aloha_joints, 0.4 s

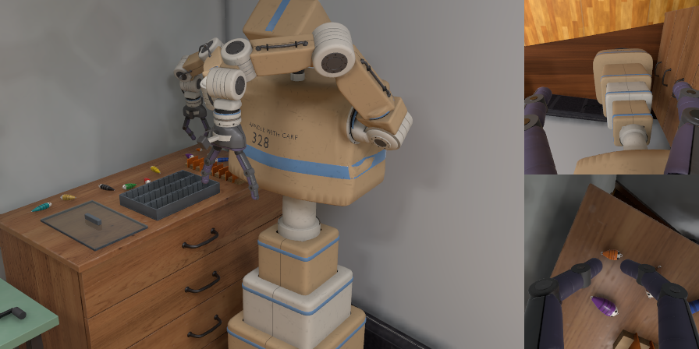R joints 75 143 -121 61 -55 19 -98, -298 -692 59, -19 -9 -98, -39 92 -1, 19, tips 0 -18 146, 0 17 147. L joints 143 -6 -126 77 -63 58 -100, 400 81 294, 0 0 -100, 0 -100 0, 126, tips 0 75 146, 0 -74 147. Torso joints 461. Base. Camera 1382 947 856, -73 -57 -38, -62 79 0
[2.493, -0.097, -2.192, 1.338, -1.104, 1.020, -1.750, 1.00, 0.000, 0.075, 0.146, 0.000, -0.074, 0.147, 1.304, 2.487, -2.112, 1.068, -0.969, 0.337, -1.710, 0.15, 0.000, -0.018, 0.146, 0.000, 0.017, 0.147, 0.461, 0.000, 0.000, 0.000]

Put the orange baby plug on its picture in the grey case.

[2.493, -0.095, -2.191, 1.340, -1.104, 1.019, -1.750, 1.00, 0.000, 0.075, 0.146, 0.000, -0.074, 0.147, 1.352, 2.375, -2.243, 0.785, -0.997, 0.600, -1.772, 0.26, 0.000, -0.025, 0.147, 0.000, 0.024, 0.147, 0.461, 0.000, 0.000, 0.000]
